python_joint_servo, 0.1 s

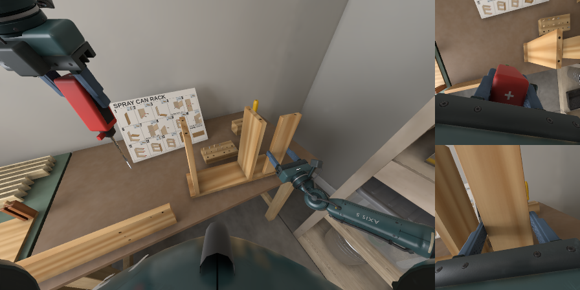R joints 25 61 -63 106 -77 -37 134, 530 -248 155, 95 30 6, 30 -95 0, 75. L joints 142 59 -105 114 -66 97 -126, 384 253 444, 27 -1 -96, 0 -100 1, 42. Torso joints 415. Base. Head 0 42. Camera 111 1 570, 74 0 -67, 0 -100 0
right.servo_j([0.433, 1.067, -1.093, 1.851, -1.343, -0.642, 2.341])
right.gripper.move(0.075)
left.servo_j([2.483, 1.024, -1.836, 1.989, -1.149, 1.701, -2.192])
left.gripper.move(0.042)
torso.move(0.415)
base.move(0.000, 0.000, 0.000)
head.move(-0.001, 0.735)

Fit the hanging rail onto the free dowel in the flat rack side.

right.servo_j([0.436, 1.073, -1.100, 1.854, -1.296, -0.611, 2.313])
right.gripper.move(0.065)
left.servo_j([2.482, 1.018, -1.835, 1.981, -1.148, 1.702, -2.195])
left.gripper.move(0.032)
